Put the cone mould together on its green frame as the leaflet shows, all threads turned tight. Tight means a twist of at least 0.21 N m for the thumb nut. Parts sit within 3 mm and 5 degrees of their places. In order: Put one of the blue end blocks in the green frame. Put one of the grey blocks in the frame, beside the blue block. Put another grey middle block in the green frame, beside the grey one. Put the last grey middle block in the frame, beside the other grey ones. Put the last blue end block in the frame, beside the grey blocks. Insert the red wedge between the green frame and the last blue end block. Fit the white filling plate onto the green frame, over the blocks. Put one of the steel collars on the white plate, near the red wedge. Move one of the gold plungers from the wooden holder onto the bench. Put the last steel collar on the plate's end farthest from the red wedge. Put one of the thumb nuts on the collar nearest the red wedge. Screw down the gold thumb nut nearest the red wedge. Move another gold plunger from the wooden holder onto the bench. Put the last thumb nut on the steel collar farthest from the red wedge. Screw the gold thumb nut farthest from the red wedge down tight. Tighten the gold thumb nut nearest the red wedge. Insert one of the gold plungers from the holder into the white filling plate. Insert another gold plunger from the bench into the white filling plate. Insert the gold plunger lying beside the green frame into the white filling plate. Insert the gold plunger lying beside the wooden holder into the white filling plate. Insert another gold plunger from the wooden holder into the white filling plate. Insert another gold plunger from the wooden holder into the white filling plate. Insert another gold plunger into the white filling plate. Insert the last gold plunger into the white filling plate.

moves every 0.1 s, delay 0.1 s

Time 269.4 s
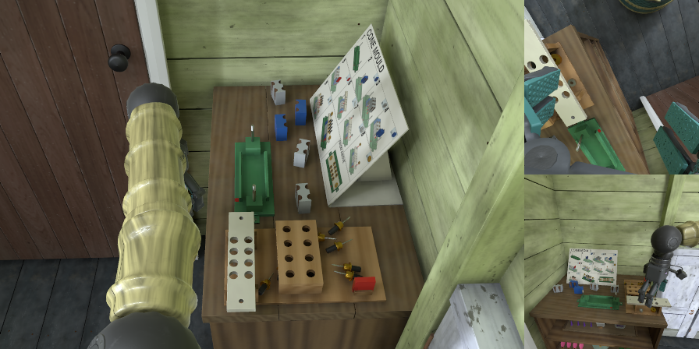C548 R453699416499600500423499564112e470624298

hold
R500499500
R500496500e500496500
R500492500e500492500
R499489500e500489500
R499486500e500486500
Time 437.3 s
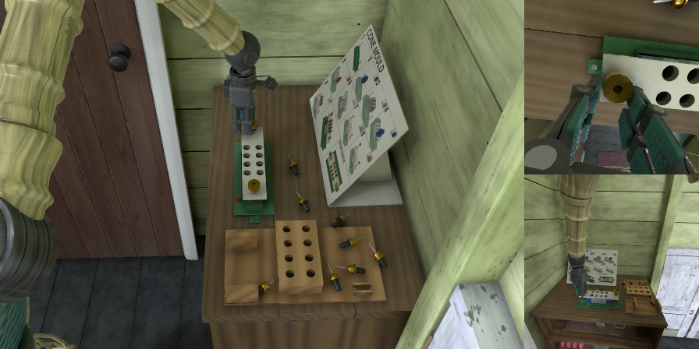C548 R488732508500600501485502401031e424584461

R532500492
R531500496
R515500504
R488500508
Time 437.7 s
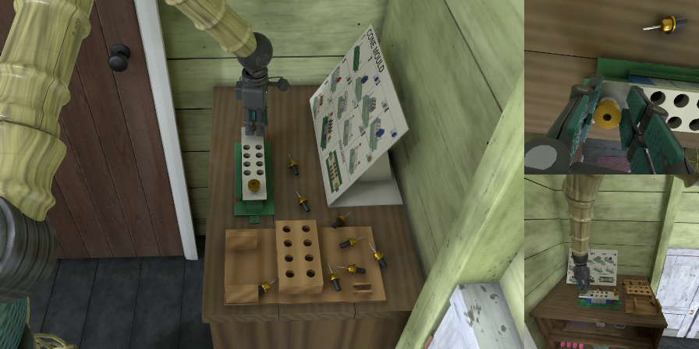C548 R498732507501600502485502401031e430585461

R466499508e478496501
R467499504
R485499497
R512500493
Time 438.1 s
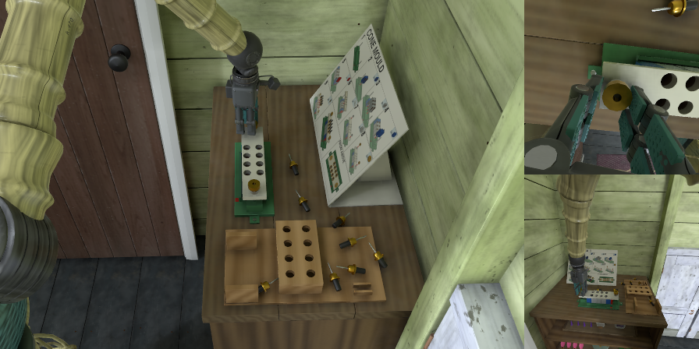C548 R489732509502600501485501401031e424585462

R533500492
R531500496
R514500504
R487499508e493501501
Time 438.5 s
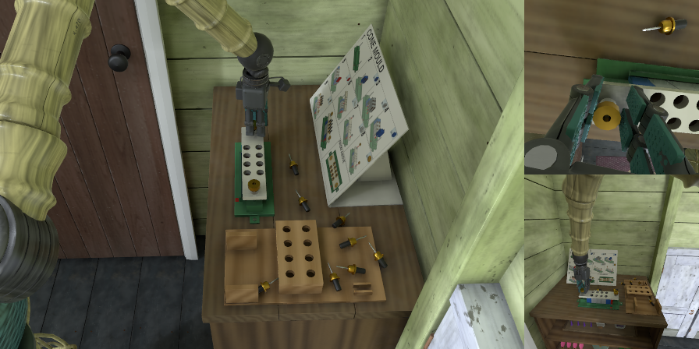C548 R498732507501600501485502401031e430586462

R466499508e478496500
R468499504
R485499496
R512499493
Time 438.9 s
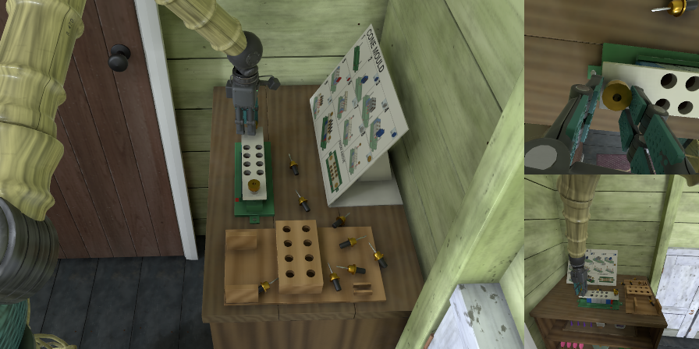C548 R489732509502600501485501401031e424585462

R533500492
R531500497
R513500504
R487499508e492500501
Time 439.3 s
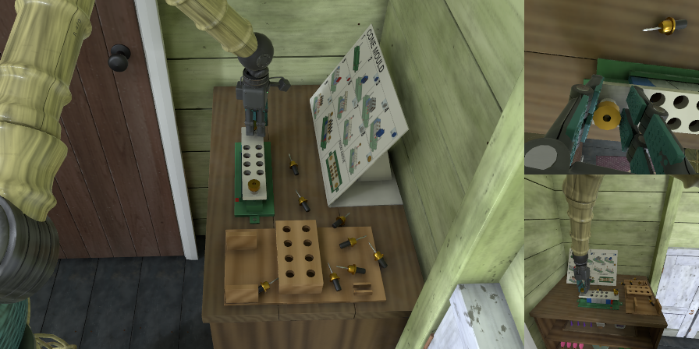C548 R498732507501600502485502401031e430586461

R466499508e478496501
R468499504
R485499496
R512499493
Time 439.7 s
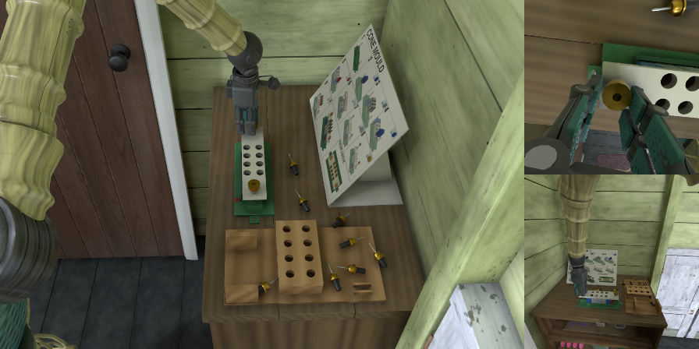C548 R489732509502600501485501401031e424585462

R533500492
R531500497
R514500504
R487499508e493500501
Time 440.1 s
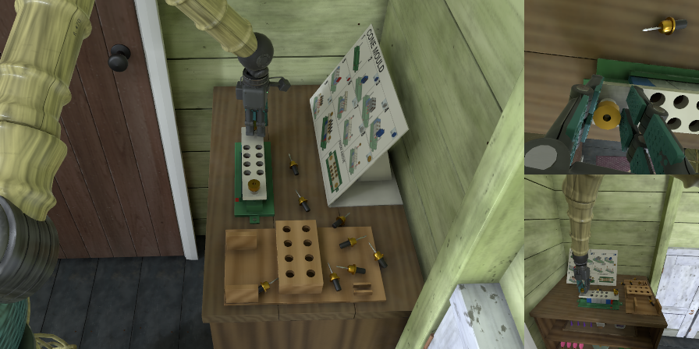C548 R498732507501600502485502401031e430586462

R466499508
R468499504
R485499496
R512499493
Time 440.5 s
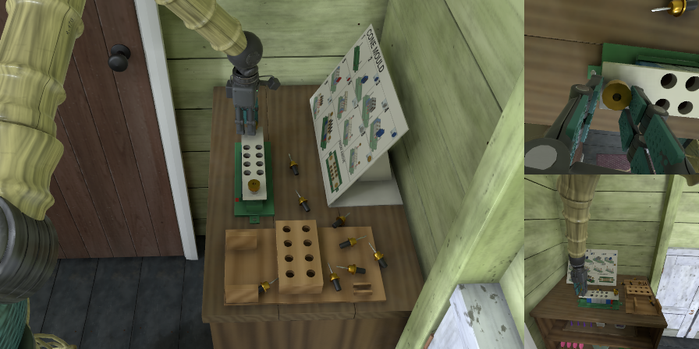C548 R489732509502600501485501401031e424585462

R533500492
R531500497
R514500504e511504500
R487499508
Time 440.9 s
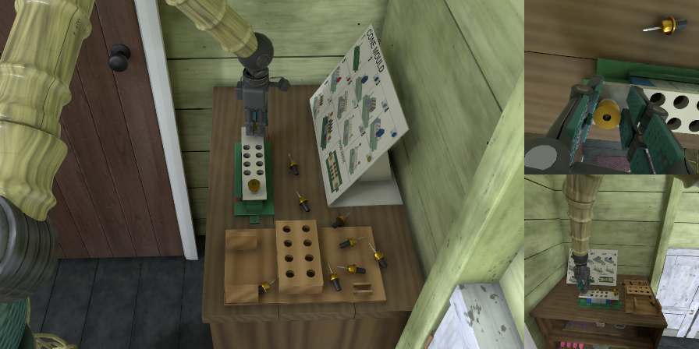C548 R498732507501600502485502401031e430586462

R466499508
R467499504
R485499497
R512499492
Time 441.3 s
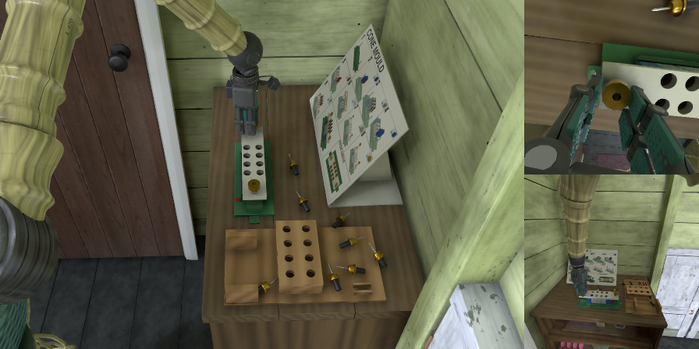C548 R489732509501600501485501401031e423585462

R533500492e528501498
R532500496
R514500504
R486499508
